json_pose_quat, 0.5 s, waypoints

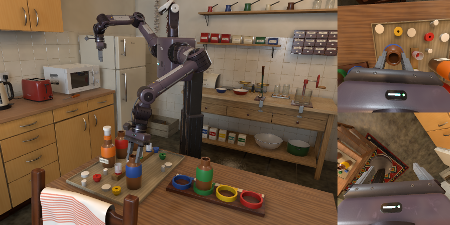R 488 -337 495, 0 0 -100, 0 -100 0, 110. L 436 576 145, 24 16 -96, 56 -83 0, 40. Base. Camera 613 1502 646, -33 -90 -29, -94 33 3
{"right": {"position": [0.488, -0.337, 0.495], "rotation": [0.000, 1.000, 0.000, -0.001], "gripper": 0.110}, "left": {"position": [0.436, 0.576, 0.145], "rotation": [0.043, -0.946, -0.290, -0.140], "gripper": 0.040}, "base": [0.000, 0.000, 0.000]}

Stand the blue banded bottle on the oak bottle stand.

{"right": {"position": [0.488, -0.338, 0.495], "rotation": [0.000, 1.000, 0.000, 0.000]}, "left": {"position": [0.410, 0.577, 0.181], "rotation": [0.043, -0.945, -0.292, -0.142], "gripper": 0.030}}
